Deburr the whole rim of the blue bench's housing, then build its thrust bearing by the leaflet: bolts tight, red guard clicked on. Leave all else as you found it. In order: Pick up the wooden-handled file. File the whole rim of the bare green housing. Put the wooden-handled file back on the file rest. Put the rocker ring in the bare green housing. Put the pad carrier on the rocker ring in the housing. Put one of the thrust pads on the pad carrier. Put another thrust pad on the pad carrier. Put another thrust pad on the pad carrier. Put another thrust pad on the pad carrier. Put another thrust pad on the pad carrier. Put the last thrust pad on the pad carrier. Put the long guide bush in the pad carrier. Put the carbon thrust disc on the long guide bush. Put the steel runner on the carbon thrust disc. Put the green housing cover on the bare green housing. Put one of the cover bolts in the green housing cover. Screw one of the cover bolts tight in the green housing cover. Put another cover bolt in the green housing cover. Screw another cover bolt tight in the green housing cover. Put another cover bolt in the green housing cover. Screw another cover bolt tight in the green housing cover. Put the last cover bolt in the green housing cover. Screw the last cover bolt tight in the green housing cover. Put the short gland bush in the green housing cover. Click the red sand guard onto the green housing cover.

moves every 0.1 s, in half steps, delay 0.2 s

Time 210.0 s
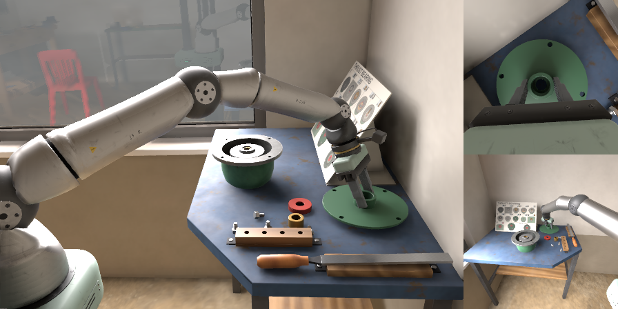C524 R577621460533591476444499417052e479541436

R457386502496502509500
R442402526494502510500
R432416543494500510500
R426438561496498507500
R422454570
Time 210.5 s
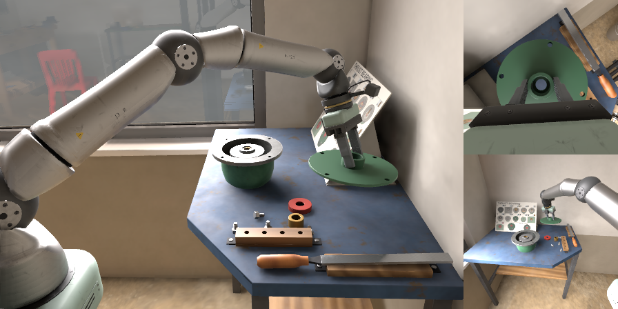C524 R563595462524593471443490419052e471526436

R420470577e447474537
R418480579501498498500
R421492576503496495500
R421498574503496493500
R418504571502498491500
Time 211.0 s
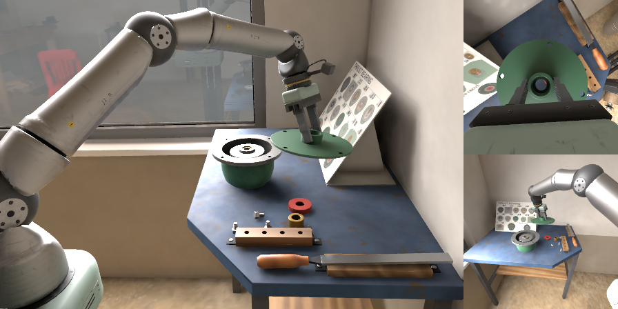C524 R542590483525593472444491418052e457518444

R418508571504498491500
R417512567504496493500
R416514563503496493500
R417514557503498495500
R423514549
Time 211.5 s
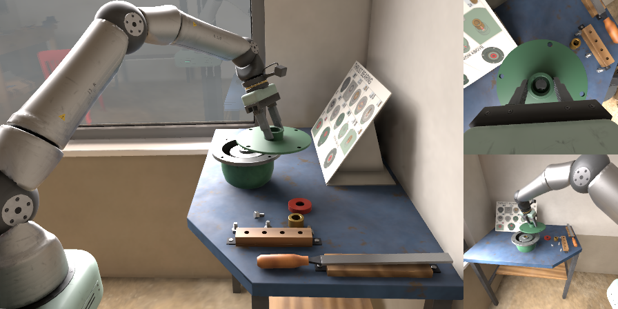C524 R520596502533591476446498416052e442515452

R442510534501500498500
R461506519
R481496507
R494490501
R498490500
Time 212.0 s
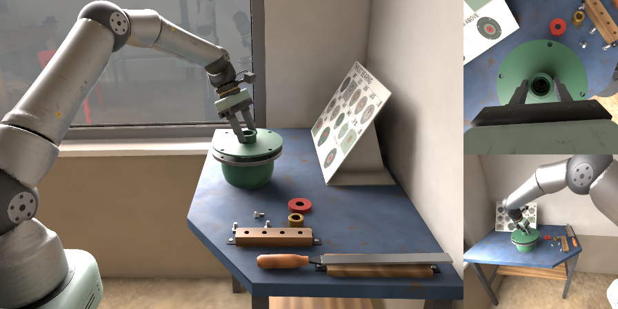C524 R507600510535591477446500416052e435515455

hold
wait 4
R498496500500498498500
R498504499
R498510499
R498508499
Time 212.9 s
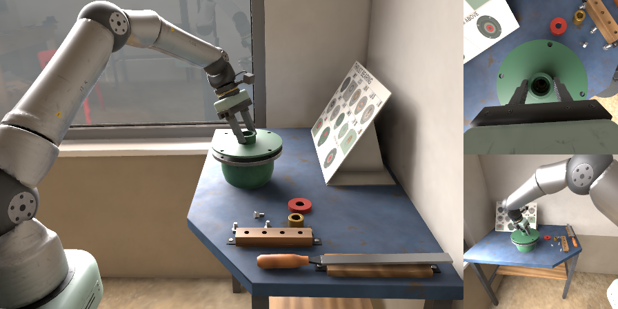C524 R507602510535591478447500415052e435515456

R498502500
R498494500
hold
hold
R500502498500500500512
hold
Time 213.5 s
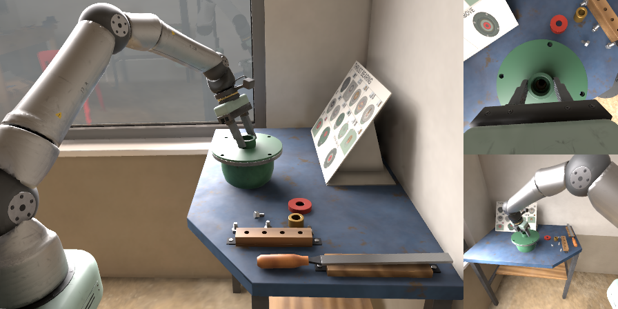C524 R506604510535591478446500416052e435516456

hold
hold
hold
hold
hold
R500476500
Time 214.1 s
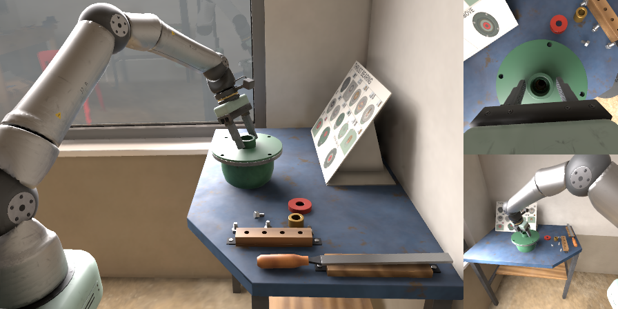C524 R506604510535591478446500416064e435516456

R500454500
R501454496502504500500
R500470490506512499493
R500482473515532494500
R500492457523550493490
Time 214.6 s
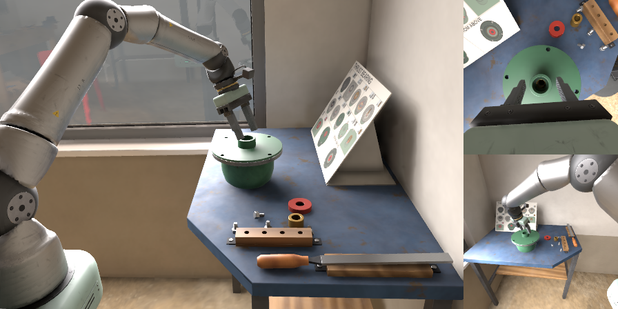C524 R507596509535591478443502418059e435512454

R500502449529562493500
R501508444534570494494e482468476
R502510440534572494500
R500512440532572495495
R501514442530574497500
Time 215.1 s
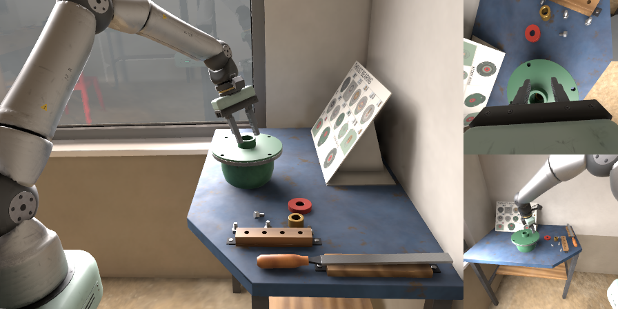C524 R507596495530594485408524468043e430503447

R501518442528574497494
R501520442529574499500
R501522442529574501500
R500526440527574502500
R501530442525574502500
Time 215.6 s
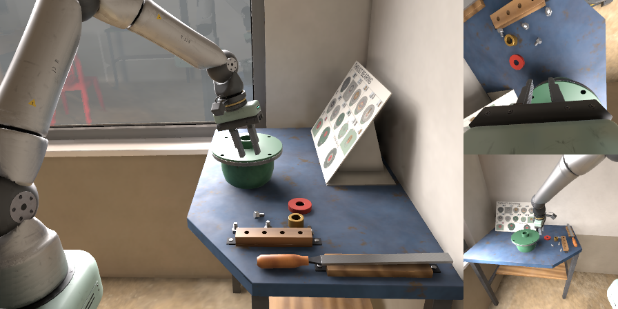C524 R507601478524597493413524543032e428497440

R501534442524574505500
R503542442524572505500
R500550449522566505500
R500556457518556506500
R502550473509536504500
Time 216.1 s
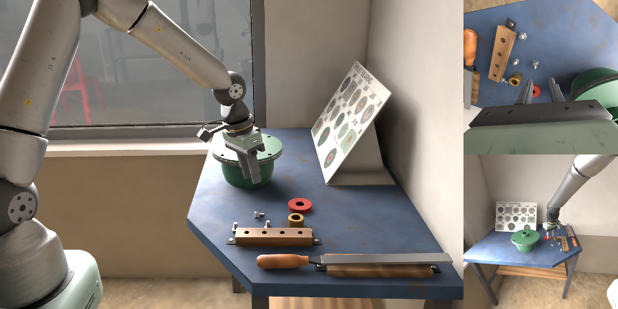C524 R507612463518598501462506592032e432496437

R501538485505516503500
R499520494502506501500
R500506498
hold
hold
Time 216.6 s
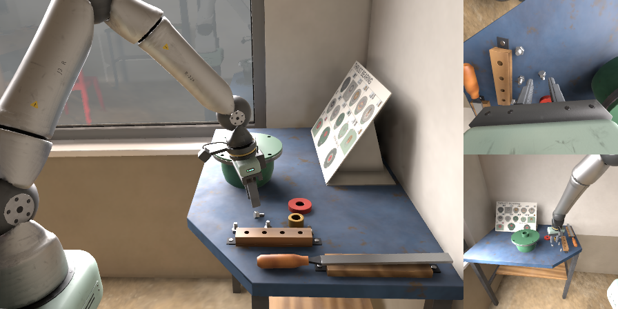C524 R507621459516599503479500598032e436499438

hold
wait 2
R505518503500492500500
R507538504500486498500
R507542504500488498500
R505538503500492500500
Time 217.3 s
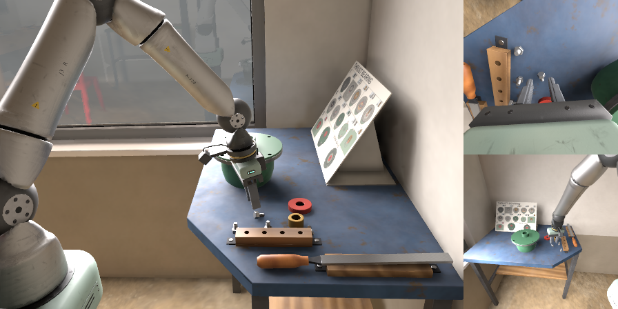C524 R508625459517599504474500597032e439501439

R505532503502496500500
R502526500
R498514500
R500504500
hold
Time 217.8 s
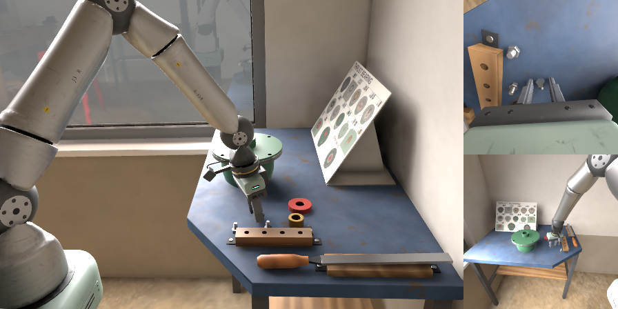C524 R509633460517598505470500595032e444505440

R500500500500500500481
R500500500
hold
hold
hold
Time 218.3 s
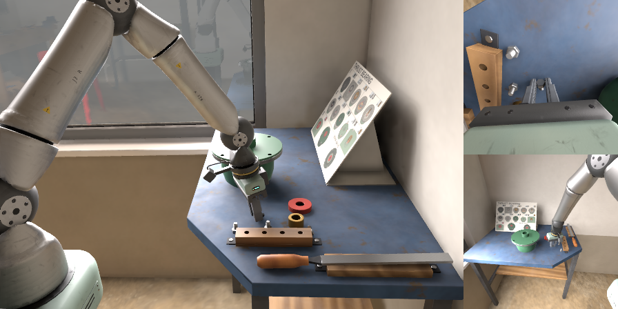C524 R509633460517598505470500595018e444505440

hold
R500474502498498500500
R499446506498494499500
R496422517492484494500
R491412531483472488500e423474512
R487412550474456484500e413484525
R485420565465444482500
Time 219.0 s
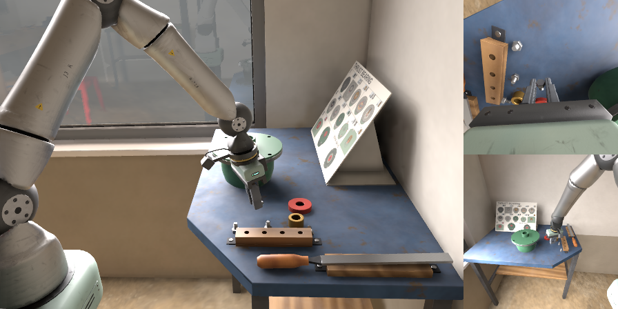C524 R508620462520598503462505592018e433499440

R484432570459440481500
R482442572455438482500
R483452574452438487500
R483460574450440489500
R483466574449442492500
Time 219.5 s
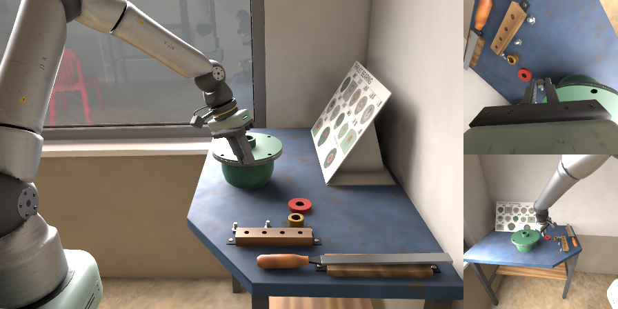C524 R504600480539591484425541551018e415501449

R483470574445444493500
R483474574441446495500
R481478574440450498500
R481486574438452500500
R481492574435456503500
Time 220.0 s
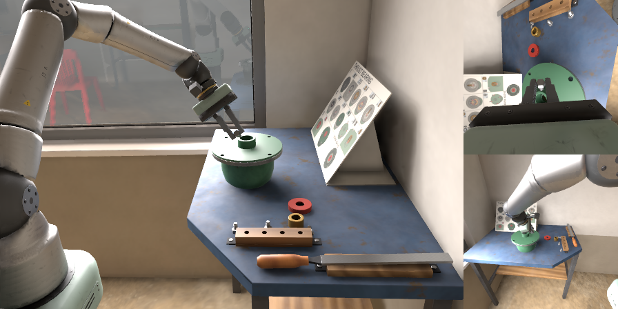C524 R499591501557574466418554479018e409513461

R483498574433458505500
R482508572434462507500
R484524563440470506500
R488538552450476506500
R491542533468486503500
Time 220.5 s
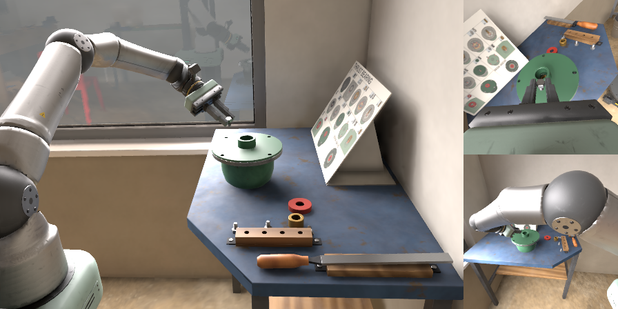C524 R493590521571551452436518425018e411537474

R497536515486494501500
R499522504494498501500
hold
R500500500
hold
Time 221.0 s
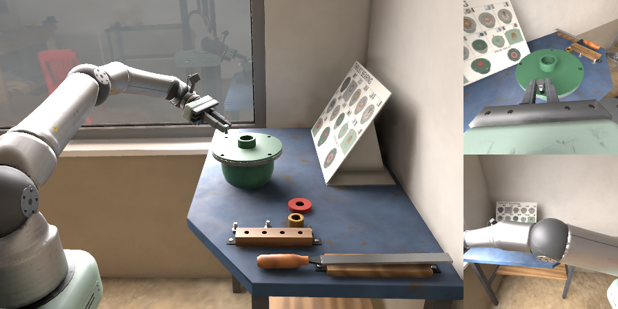C524 R492599528574542448443499418018e413549478

hold
hold
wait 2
R500504498499500496500
R500510498499500494500
R500514500
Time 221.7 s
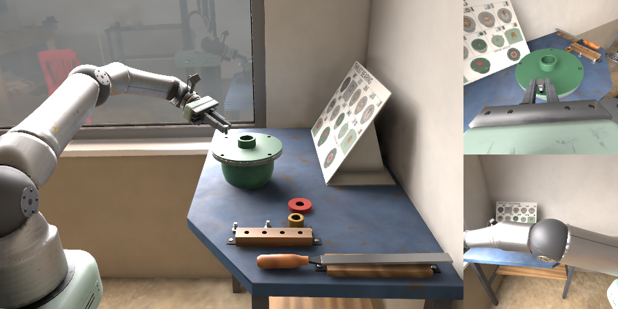C524 R492599527575542448443500418018e413549478

R500516500
R500516500
R500514500
R500508500
hold
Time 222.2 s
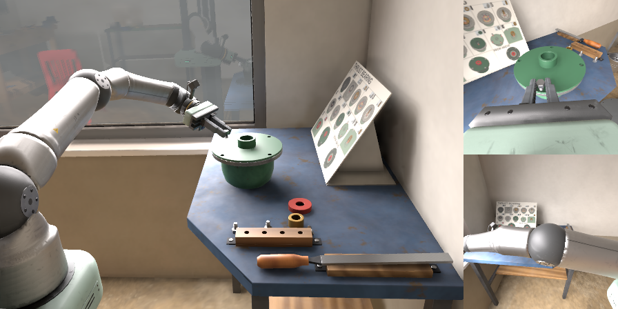C524 R492603527575540448443501418018e413552479

hold
R500500500500500500511
hold
hold
hold
R500500500501498504500
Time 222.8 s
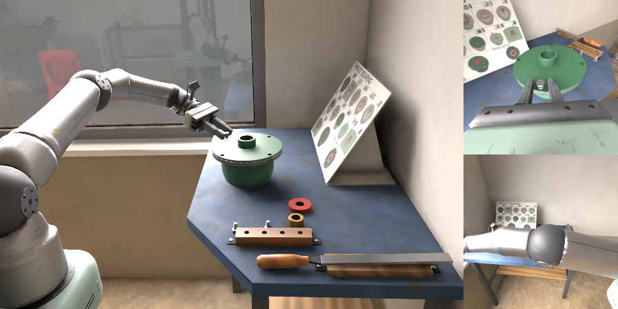C524 R492603527575540448443501418029e413552479

R500500500506494527500
R498500500512488551500
R498500500514484560500
R497500503517482562500
R499502502521480561500
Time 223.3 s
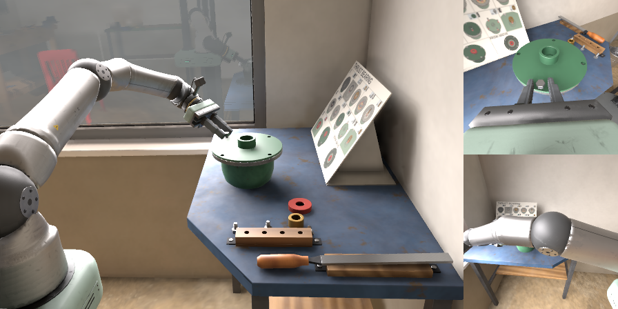C524 R491603527565562456450492414029e418538474

R500500500522478558500e557436454
R498500500524476556500
R497500503526474556500
R500500500529474555500
R500502500530476550500
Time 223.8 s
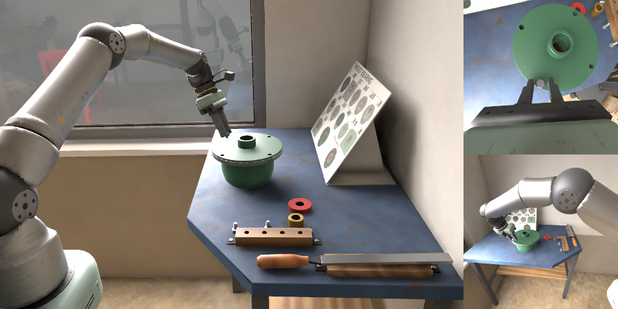C524 R490604528527595482476488404029e435522461

R500502500520486530500
hold
hold
hold
hold
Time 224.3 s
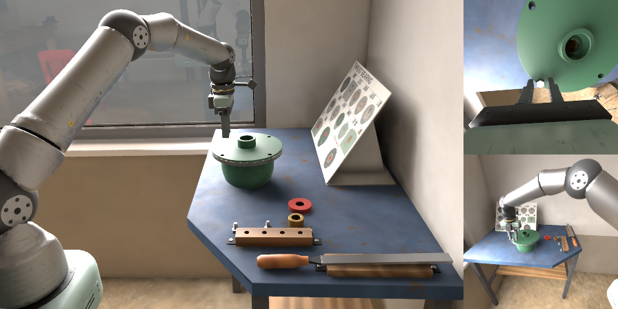C524 R490604528500600500492500400029e445519454

hold
R500500502500548500471
R500500502500598500500
R500500500500614500500
R500500500500614500500
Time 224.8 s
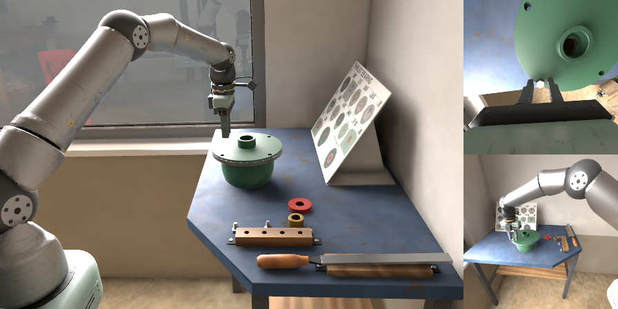C524 R490604528500600500467500406016e444520455

R500500500500614500500
R500500500500616500500
R500500500500616500500
R500500500500614500500
R500500500500614500500
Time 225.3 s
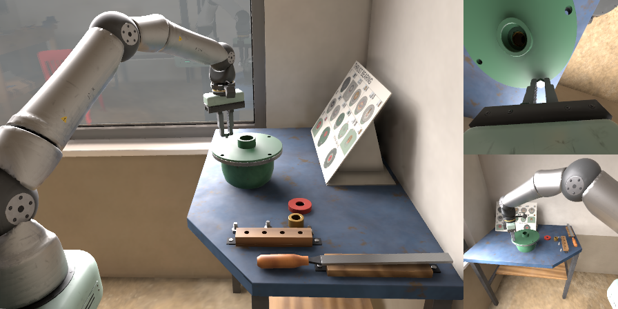C524 R490604528500600500400500499015e438520459

R500500500500614500500e477510518
R500500500500616500500
R502500500500616500500
R502500500500614500500
R502500500500614500500
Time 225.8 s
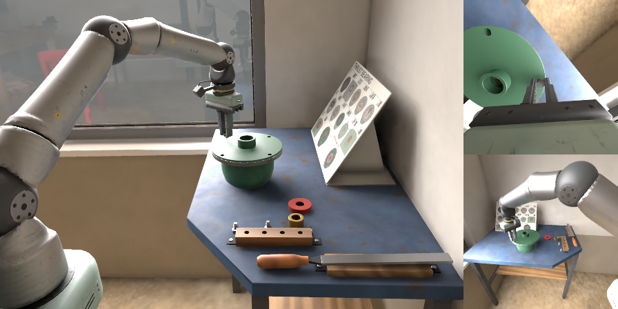C524 R490604528500600500445500583015e432523463

R502500500500614500500
R502500500500614500500
R502500500500616498500e477516516
R502500500500616498500
R502500500500614498500
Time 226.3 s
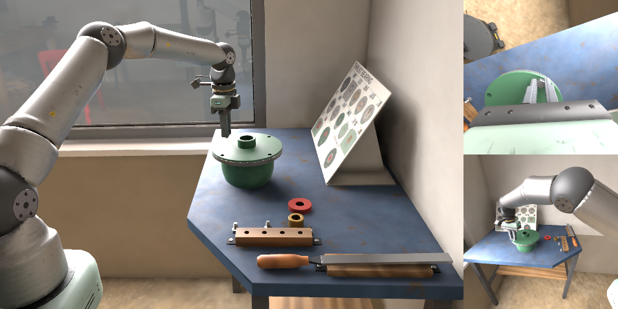C524 R490604528499600500549500587015e428526466

R502500500500614500500
R502500500500616500500
R500500500500614498500
R500500500500614498500
R500500500500608500500e487520513
